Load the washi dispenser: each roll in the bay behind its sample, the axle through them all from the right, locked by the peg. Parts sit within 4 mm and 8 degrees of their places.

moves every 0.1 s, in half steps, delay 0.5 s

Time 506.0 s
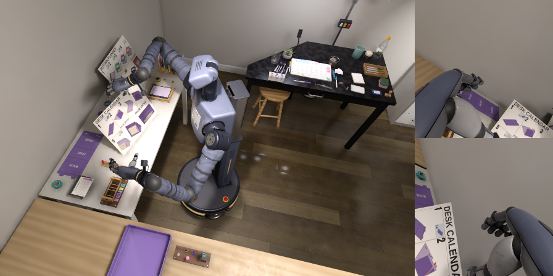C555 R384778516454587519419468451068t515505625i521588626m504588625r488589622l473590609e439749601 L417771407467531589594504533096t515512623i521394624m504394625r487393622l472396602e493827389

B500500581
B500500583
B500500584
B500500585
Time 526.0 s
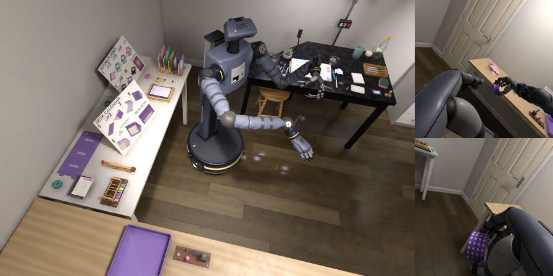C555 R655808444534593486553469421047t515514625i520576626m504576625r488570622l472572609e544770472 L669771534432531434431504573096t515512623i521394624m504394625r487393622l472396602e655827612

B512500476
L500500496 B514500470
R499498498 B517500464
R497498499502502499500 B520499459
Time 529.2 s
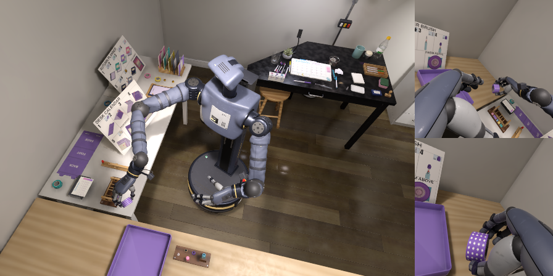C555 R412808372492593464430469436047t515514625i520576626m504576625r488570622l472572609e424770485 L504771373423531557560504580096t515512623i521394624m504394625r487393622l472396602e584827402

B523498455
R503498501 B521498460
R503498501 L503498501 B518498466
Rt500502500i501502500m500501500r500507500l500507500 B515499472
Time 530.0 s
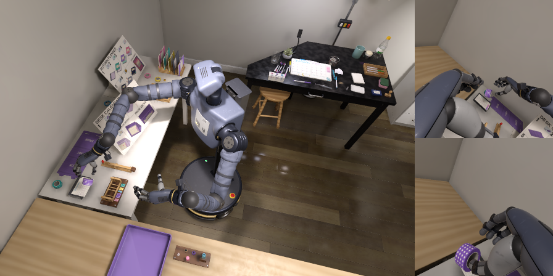C555 R358808408481593468413469462044t515516625i520574626m504576625r488570622l472572609e406770512 L445771379446531579583504555096t515512623i521394624m504394625r487393622l472396602e528827380

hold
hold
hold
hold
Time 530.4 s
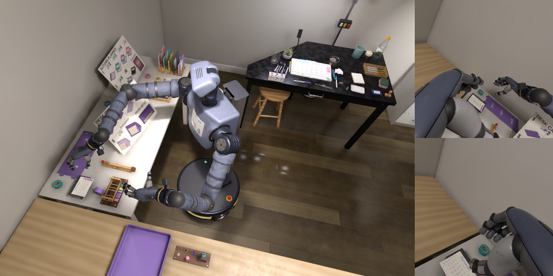C555 R349808416479593470411469468045t515517625i521576626m504577625r488577622l472578609e403770517 L435771382451531582586504550096t515512623i521394624m504394625r487393622l472396602e515827377

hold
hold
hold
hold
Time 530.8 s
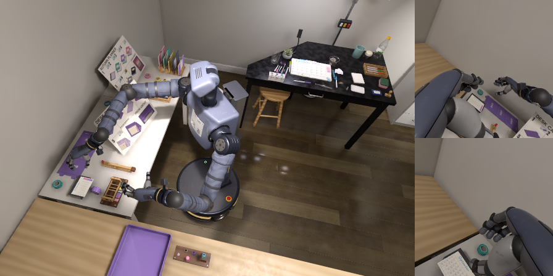C555 R349808417479593470410469468045t515517625i521576626m504577625r488577622l472579609e402770518 L434771382451531582587504550096t515512623i521394624m504394625r487393622l472396602e514827377

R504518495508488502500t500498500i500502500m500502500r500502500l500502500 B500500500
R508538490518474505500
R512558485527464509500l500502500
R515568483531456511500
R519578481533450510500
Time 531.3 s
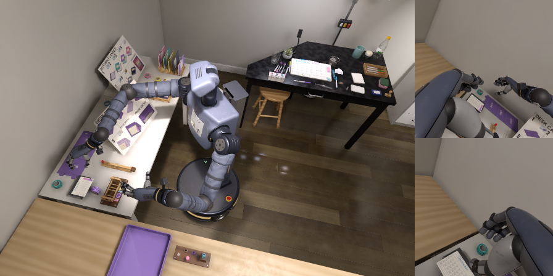C555 R349808417479593470410469468045t515517625i521576626m504577625r488577622l472579609e402770518 L434771382452531582587504550096t515512623i521394624m504394625r487393622l472396602e513827377

R518580479535450511500e508512464
R518584479535450511500e510512453
R519586481534450512500
R516584485531454511500
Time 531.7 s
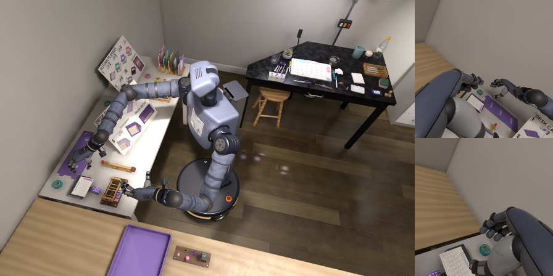C555 R351817415479596480420472446048t515515625i521578626m504579625r488579622l472581609e403772515 L433771382452531582587504550096t515512623i521394624m504394625r487393622l472396602e513827377

R513578487527460509500
R509566492520470506500
R506552494512482504500
R503530498507490503500
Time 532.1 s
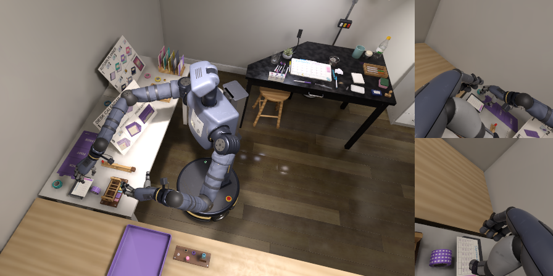C555 R354835412477597497448485416048t515515625i521578626m504579625r488579622l472581609e405776507 L434771382452531582587504550096t515512623i521394624m504394625r487393622l472396602e513827377

hold
hold
hold
hold
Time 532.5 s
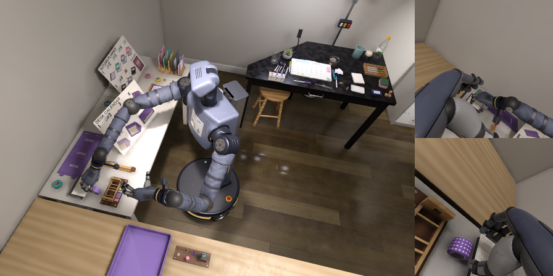C555 R357849410472596506471498404048t515515625i521578626m504579625r488579622l472581609e408782500 L434771382452531582587504550096t515512623i521394624m504394625r487393622l472396602e513827377

R496514498
R495530496
R498536497
R499526498
R500516500
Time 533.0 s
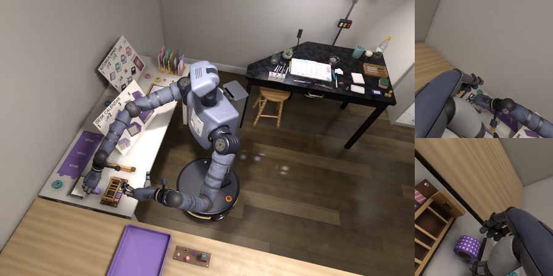C555 R357853409470595508475500403048t515515625i521578626m504579625r488579622l472581609e409784498 L434771382452531582587504550096t515512623i521394624m504394625r487393622l472396602e513827377

hold
hold
hold
Rt500510500i500491500m500492500r500491500l500492500
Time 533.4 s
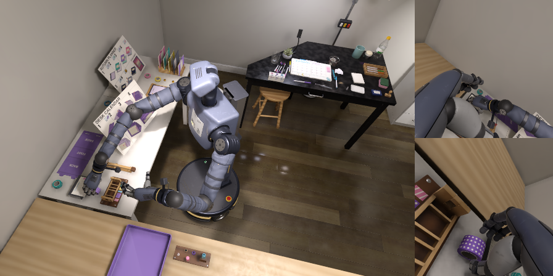C555 R356858409470595508475500403048t515515625i521578626m504579625r488579622l472581609e411788495 L434771382452531582587504550096t515512623i521394624m504394625r487393622l472396602e513827377

Rt500512500i500488500m500488500r500488500l500489500
Rt500503499i500498500m500498500r500494500l500494500
Rt501512497i499494498m500497499r500495500l500495500
Rt500503500i500497500m500496500
Rt501510498i500492499m500496499
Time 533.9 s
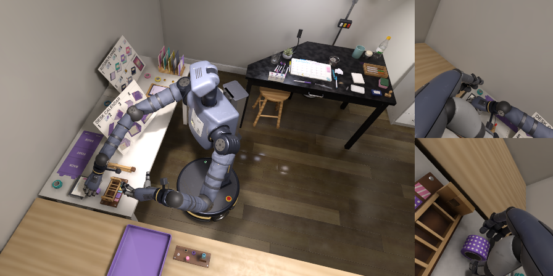C555 R356860409470595508475500403048t515515625i521578626m504578625r488579622l472581609e412789495 L434771382452531582587504550096t515512623i521394624m504394625r487393622l472396602e513827377

Rt502523492i500486496m501494498r500497500l500497500
Rt503533486i499482494m501493497
R503488501t503527490i499484495m500493498
R509468499t503524492i499482495m500491498r500498500l500497500e488472515
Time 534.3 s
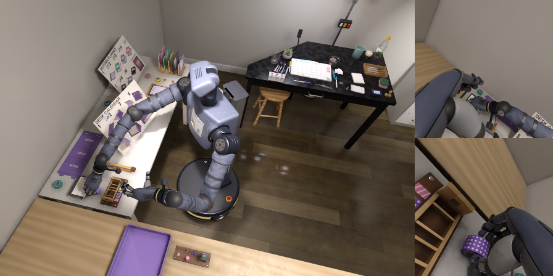C555 R356860409470595508475500403030t515525624i521570625m504571625r488569622l472571610e412789495 L434771382452531582587504550096t515512623i521394624m504394625r487393622l472396602e513827377

R519450497t503522492i499483495e482458516
R532444494t502519494i499486496m500492498
R531456492t501515496i500488497m500494498
R517478496t501511497i500490498m500495498
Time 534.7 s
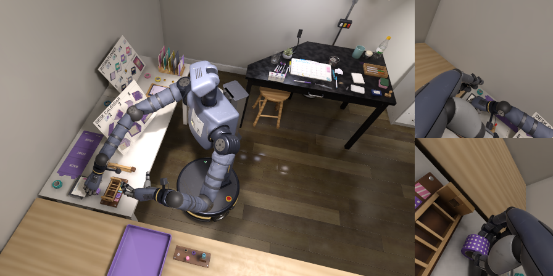C555 R356860409470595508475500403024t515530623i521568625m504569625r488565622l472567610e412789495 L434771382452531582587504550096t515512623i521394624m504394625r487393622l472396602e513827377

Rt501509498i500492499m500496499
Rt501508498i500493498m500497499
Rt500507498m500498499
R514500500t500506498i500495498
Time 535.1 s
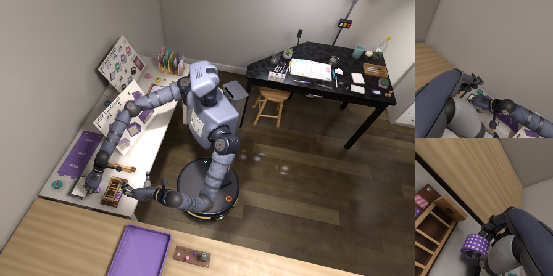C555 R361849408470595508475500403024t516529624i521568625m504569625r488563622l472564610e408781499 L434771382452531582587504550096t515512623i521394624m504394625r487393622l472396602e513827377

R540500496498498501500t501509498i499494499
R559500493498494501500t501514496i499492498m501497499
R567504493497494499500t502521494i499488497m501495499
R559510493497496499500t502520494
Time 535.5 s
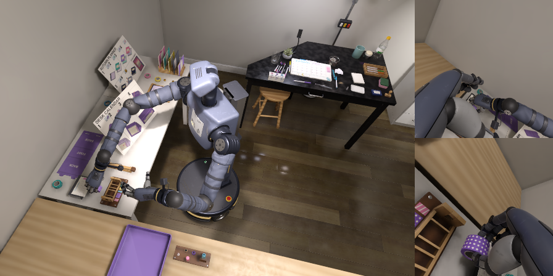C555 R362848407470595508475500403026t516527624i521568626m504568625r488563622l472564610e408780499 L433771382452531582587504550096t515512623i521394624m504394625r487393622l472396602e513827377

R542518495r500499500
R524518497500498500500t502517495m500494498
R512510500t502516496i500488497
Rt502515496i500489497
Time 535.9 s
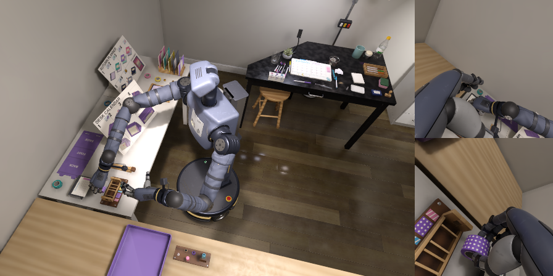C555 R369848406469595507477499403026t515527624i521568625m504568625r488563622l472564610e407779501 L434771382452531582587504550096t515512623i521394624m504394625r487393622l472396602e513827377

Rt501514496m500495498
Rt501513497i499490498m500496499
R498500501t501512497i499491498
R497504499500502500500t501511497
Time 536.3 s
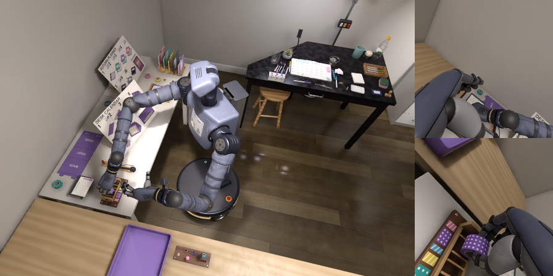C555 R379851405469595505479498402025t515528624i521568625m504569625r488562622l472564610e407781502 L434771382452531582587504550096t515512623i521394624m504394625r487393622l472396602e513827377

R498508501t501510497i500492498
R500508500t501510498m500497499
R500510500t501509498i500493498e501500494
R500512500t501511497i500492498
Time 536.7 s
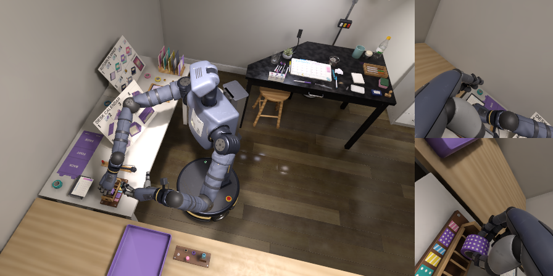C555 R379852405469595505479498402025t516528624i521568626m504568625r488562622l472564610e407781502 L434771382452531582587504550096t515512623i521394624m504394625r487393622l472396602e513827377

R499514503
R499516503t502513497i499491498m500495499
R499516503t503514496i499489497m500494498
Rt503516496i499487497m500493498
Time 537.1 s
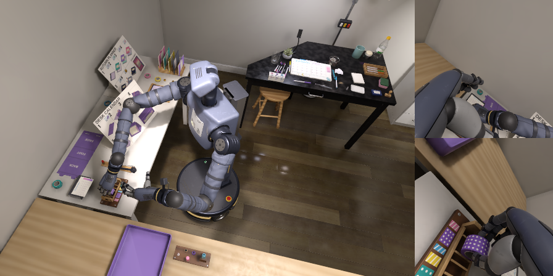C555 R379853405469595505478498402026t515527624i521568626m504568625r488562622l472564610e407781502 L434771382452531582587504550096t515512623i521394624m504394625r487393622l472396602e513827377

hold
Rm500492498
Ri500486496
R500506504t503514497i500487497m500493498
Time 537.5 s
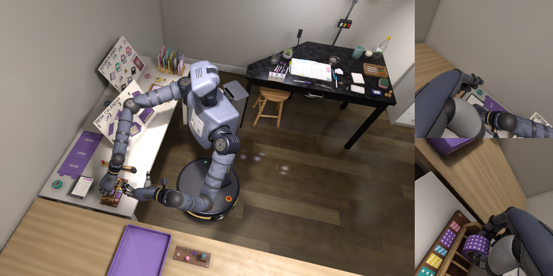C555 R379854405469595504479498402025t515529623i521569626m504570625r488562622l472564610e407782501 L434771382452531582587504550096t515512623i521394624m504394625r487393622l472396602e513827377

R502498503500500500500t503513497
R502494503497498502500t503512497i499489497
R500496504489498502500t503511497i499491498m501495499
R502498506485500503500t502510498i500492498m501497499
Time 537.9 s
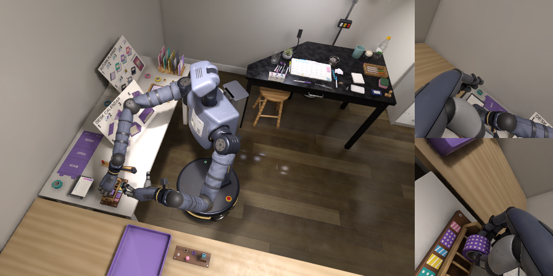C555 R379854405469595504479497402025t515529623i521569626m503570625r488562622l472564610e407782501 L434771382452531582587504550096t515512623i521394624m504394625r487393622l472396602e513827377

R502498506483500504500t500508498i500493498
R502500506488498503500t500507498i500494498m500498499
Rt500506499
Rt500509498
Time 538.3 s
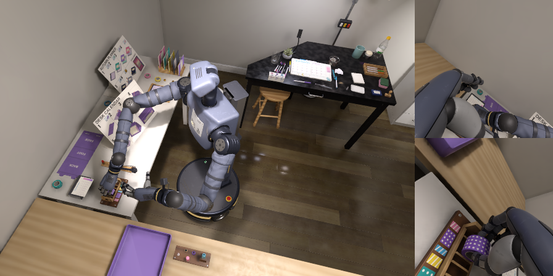C555 R379853405468595502480496402025t516528624i521568626m503568625r488562622l472564610e407781502 L434771382452531582587504550096t515512623i521394624m504394625r487393622l472396602e513827377

Rt500513497i500493499
Rt501515496i500492498m500498499
R500500500502500499500i500491498m500496499l500499500
R498498497508500497500t501512497r500499500
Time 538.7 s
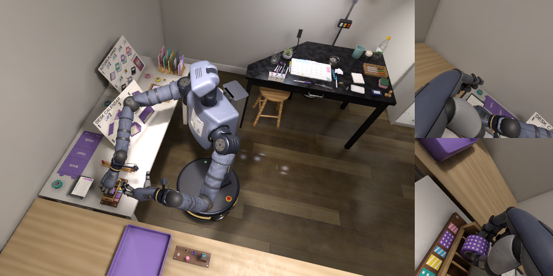C555 R379853406466594493480486403026t516526624i521567625m504568625r488562622l472564610e406785509 L433771382452531582587504550096t515512623i521394624m504394625r487393622l472396602e513827377

R500498496512502497500e503476472
R500498496509500499500t500511497i499492498m500496499
R501502497504500500500t500510497
R498504501t500510498m500497499
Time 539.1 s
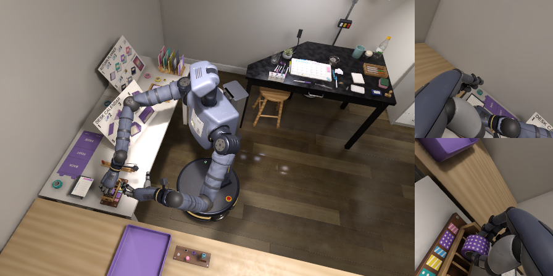C555 R380853406466594493480486403025t516527624i521568625m504568625r488562622l472564610e406785508 L434771382452531582587504550096t515512623i521394624m504394625r487393622l472396602e513827377

R498504501502500499500
R500502500t501512497
Rt501511497
Rt501510498i500493499
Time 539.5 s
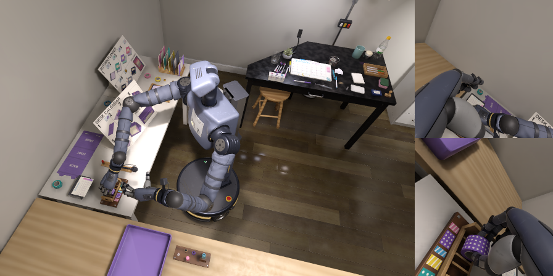C555 R380853405468595499480492402026t516527624i521567625m504568625r488561622l472563609e406781504 L434771382452531582587504550096t515512623i521394624m504394625r487393622l472396602e513827377

Rt501509498
R500502500
R500506500t500508498i500494498
R499508498503500501500t500507499m500498500
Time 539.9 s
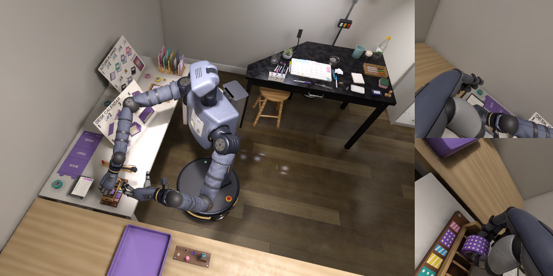C555 R379854405468595500480493402026t516527624i521567625m504568625r488561622l472563609e407781504 L433771382452531582587504550096t515512623i521394624m504394625r487393622l472396602e513827377

R499508498t500506499i500495499
R500508500t500507499
R501508502
Rt500506499i500496499
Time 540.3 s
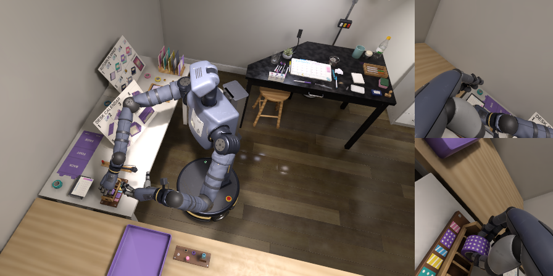C555 R379854405468595500480493402026t516527624i521567626m504568625r488561622l472563609e407781504 L434771382452531582587504550096t515512623i521394624m504394625r487393622l472396602e513827377

R500502500t500504499m500499500
Ri500497499
Rt500503499
hold
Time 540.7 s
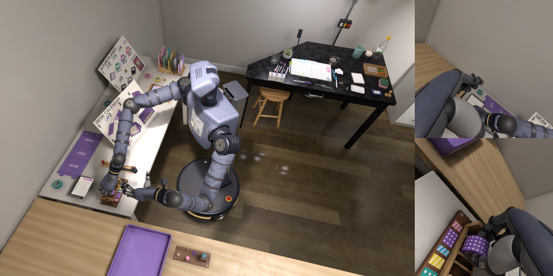C555 R379856405468595501480495402026t515526625i521567626m504568626r488561622l472563609e407782502 L434771382452531582587504550096t515512623i521394624m504394625r487393622l472396602e513827377

Rt500502500i500499500m500499500
Rt500501500i500500501m500501500
Rt500499500i500502500m500502500r500502500l500502500
Rt500497500i500503500m500503500r500503500l500503500
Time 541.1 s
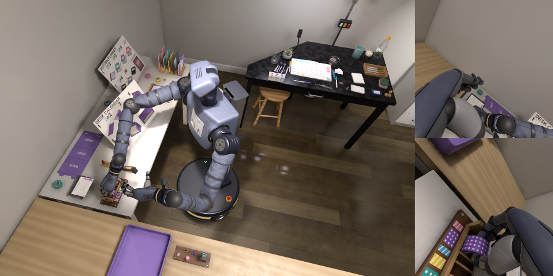C555 R379856405468595501480494402027t515525625i521567626m504568626r488561622l472563609e407783502 L434771382452531582587504550096t515512623i521394624m504394625r487393622l472396602e513827377

Rt500496500i500504500m500504500r500505500l500505500
Rt500495500i500504500r500509500l500509500
Rt500498500r500509500l500509500
hold
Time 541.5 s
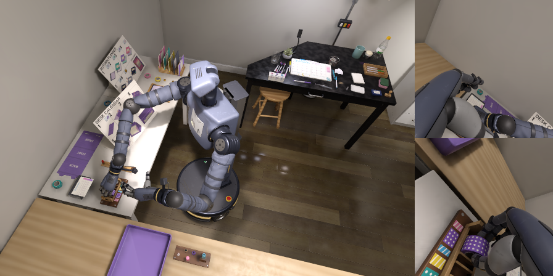C555 R379856405468595501480494402029t515525625i521568626m504569626r488561622l472563609e407783502 L434771382452531582587504550096t515512623i521394624m504394625r487393622l472396602e513827377

hold
hold
R500492500
R500478500l501500500
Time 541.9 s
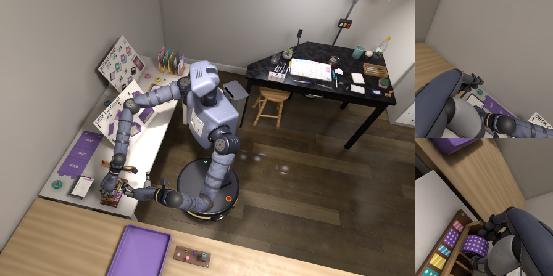C555 R379856405468595501480494402037t515520625i521572626m504573626r488569622l472571610e407783502 L434771382452531582587504550096t515512623i521394624m504394625r487393622l472396602e513827377

R500464500
R501456502
R500464500
R500482500
hold
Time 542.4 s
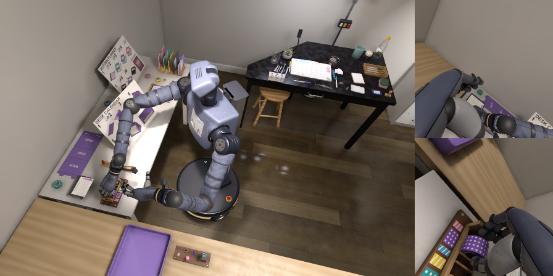C555 R379855405468595501480494402038t515520625i521573626m504573626r488573622l472575610e407782503 L434771382452531582587504550096t515512623i521394624m504394625r487393622l472396602e513827377

hold
R501484531499496498500t500497500i500503500m500503500r500503500l500503500e488482534
R499468562499494498500t500489499i500511499m500511499r500512500l500511500e480468565
R497454592499494498500t500486499i500515499m500514499r500514500l500513500
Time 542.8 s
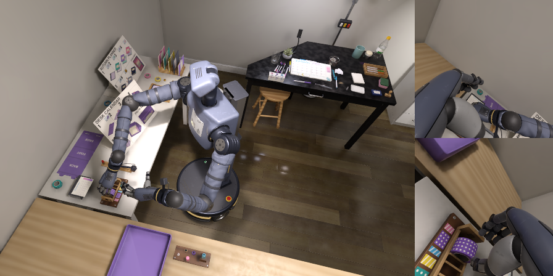C555 R379848405468595501480494402038t515520625i521573626m504573626r488573622l473575610e406778504 L434771382452531582587504550096t515512623i521394624m504394625r487393622l472396602e513827377

R498448608499492498500t500489500r500511500
R499442617496490498500
R499440617496490498500l500502499e505458630
R500440619498490497500e516458625
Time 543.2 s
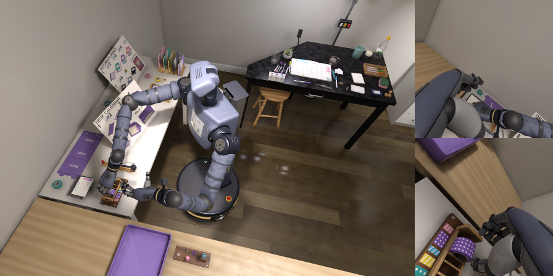C555 R379846407468595501481494402039t515520625i521574626m504574626r488574622l473576610e405777506 L434771382452531582587504550096t515512623i521394624m504394625r487393622l472396602e513827377

R500440619498490497500e528464625
R500440619498492497500l500499500e538472623
R500440619498492497500l500498501
R500440619499492498500
